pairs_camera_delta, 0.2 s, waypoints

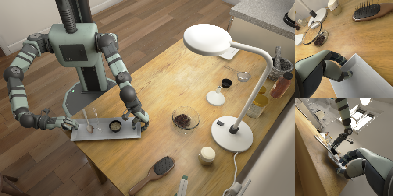R -341 139 1025, 70 50 50, 71 -41 -58, 16, tips 13 25 104, 19 54 105, 5 53 105, -9 34 55. L -44 141 1027, -32 73 61, -94 -21 -25, 21, tips 13 -23 105, 20 -57 106, 5 -56 105, -9 -34 56. Camera 898, 0 -64 -77

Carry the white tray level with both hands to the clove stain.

R: position x=+5 y=+0 z=+0 rotation rx=+0.0 ry=+0.0 rz=-0.1 grip=-8 thumb thumb_x=+1 thumb_y=+10 thumb_z=-3 index index_x=+0 index_y=-3 index_z=-1 middle middle_x=+0 middle_y=-4 middle_z=-2 ring ring_x=+0 ring_y=+0 ring_z=-1 | L: position x=-4 y=+0 z=+0 rotation rx=+0.0 ry=+0.1 rz=+0.2 grip=-12 thumb thumb_x=+1 thumb_y=-11 thumb_z=-3 index index_x=-1 index_y=+7 index_z=-2 middle middle_x=+0 middle_y=+5 middle_z=-2 ring ring_x=+0 ring_y=+0 ring_z=-2
